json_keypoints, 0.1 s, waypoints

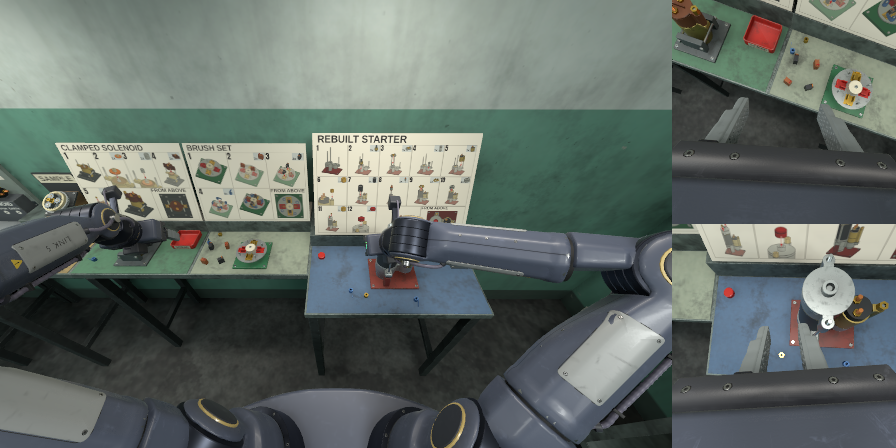R 479 -116 238, 59 7 -80, 12 -99 0, 30. L 481 473 259, 56 15 -82, 26 -97 0, 76. Base. Head 0 45. Camera 53 1 749, 71 0 -71, 0 -100 0
{"right": {"points": [407.5, -124.4, 334.3, 475.7, -90.9, 238.1, 481.8, -140.5, 238.2]}, "left": {"points": [414.4, 455.1, 357.3, 493.4, 426.3, 259.3, 468.9, 518.8, 259.0]}, "base": [0.0, 0.0, 0.000], "head": [0.002, 0.786]}

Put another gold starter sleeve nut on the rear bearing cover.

{"right": {"points": [390.8, -104.7, 290.4, 458.0, -76.7, 191.8, 460.2, -126.6, 191.7]}, "left": {"points": [414.9, 455.0, 357.2, 493.9, 426.2, 259.1, 469.5, 518.7, 259.0]}, "base": [0.0, 0.7, 0.000], "head": [0.005, 0.786]}
